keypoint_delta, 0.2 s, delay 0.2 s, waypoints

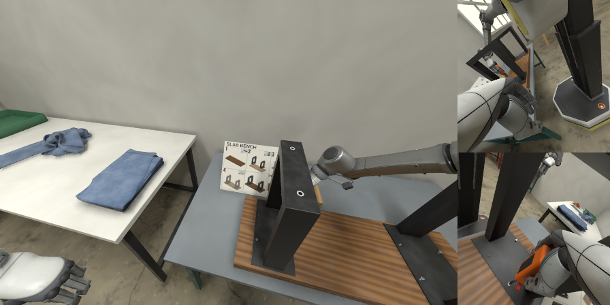R 279 550 382, 2 100 -1, -99 2 -11, 36, tips 14 24 134, 25 75 135, 6 76 136, -12 70 131. L -367 472 76, 0 100 0, -100 0 -9, 22, tips 15 -32 134, 26 -70 135, 7 -69 135, -11 -44 71. Base. Head -2 37. Camera 1422, 0 61 79, 100 0 0

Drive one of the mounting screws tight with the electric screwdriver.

R501505499486501499514500503t504541484i498476492m499486496r501495498 L500500500496500499505500500t500500500i500500500r500500499 B500500500
